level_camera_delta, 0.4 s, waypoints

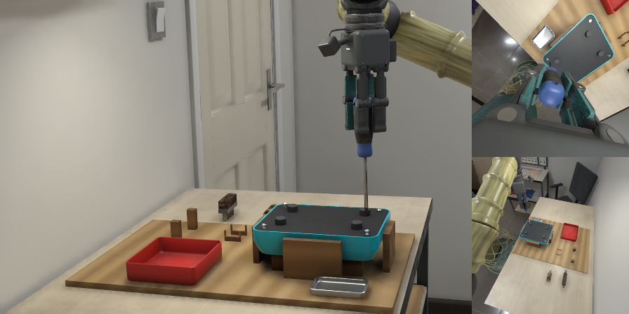R 204 207 1249, 0 100 -1, -23 1 97, 31. Base. Camera 1339, -1 20 98, 100 4 0

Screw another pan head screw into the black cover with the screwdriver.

R496500485500421500469 B500500500
